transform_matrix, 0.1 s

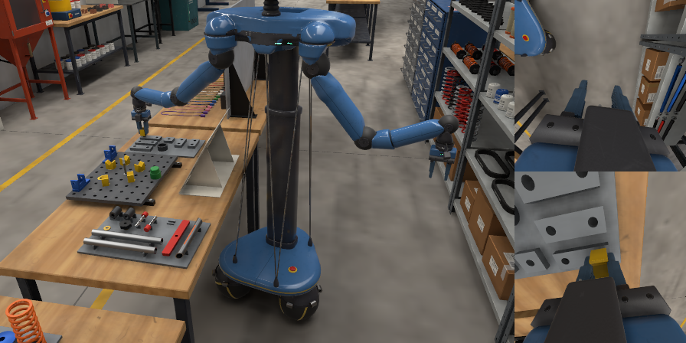R -24 -803 59, 0 0 -100, 25 -97 0, 28. L 37 745 148, 0 1 -100, 0 100 1, 47. Base. Camera 1751 736 1028, -79 -37 -48, -42 91 -2
right matrix: 0.969 0.247 -0.003 -0.024 0.247 -0.969 -0.003 -0.803 -0.003 0.002 -1.000 0.059; gripper: 0.028
left matrix: -1.000 0.004 -0.003 0.037 0.004 1.000 0.014 0.745 0.003 0.014 -1.000 0.148; gripper: 0.047
base: 0.000 0.000 0.000

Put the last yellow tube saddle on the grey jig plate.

right matrix: 0.950 0.311 -0.002 -0.003 0.311 -0.950 -0.002 -0.802 -0.003 0.002 -1.000 0.087; gripper: 0.017
left matrix: -1.000 0.004 -0.003 0.037 0.004 1.000 0.014 0.745 0.003 0.014 -1.000 0.147
